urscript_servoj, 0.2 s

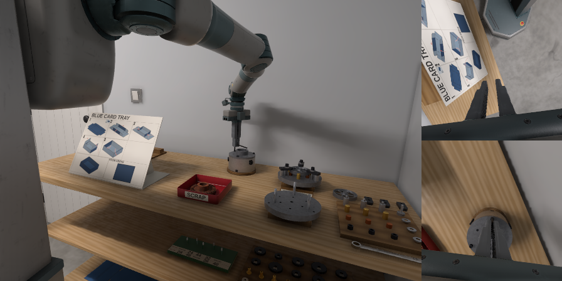R joints 85 27 -111 52 -79 68 -22, 771 -311 122, 0 0 -100, 71 -71 0, 4. L joints 103 72 -90 133 101 -96 129, 424 360 368, 0 0 -100, -93 37 0, 19. Torso joints 894. Base. Camera -370 -477 390, 95 24 -21, 25 -97 1
servoj([1.4750, 0.4723, -1.9362, 0.9019, -1.3825, 1.1933, -0.3766]) # right
rq_move(246) # right
servoj([1.7956, 1.2552, -1.5704, 2.3136, 1.7635, -1.6784, 2.2590]) # left
rq_move(218) # left
set_torso([0.894])
set_base([0.000, 0.000, 0.0000])

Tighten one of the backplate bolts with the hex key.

servoj([1.4770, 0.4709, -1.9444, 0.9061, -1.3780, 1.1904, -0.1632]) # right
rq_move(255) # right
set_base([0.000, 0.000, -0.0001])
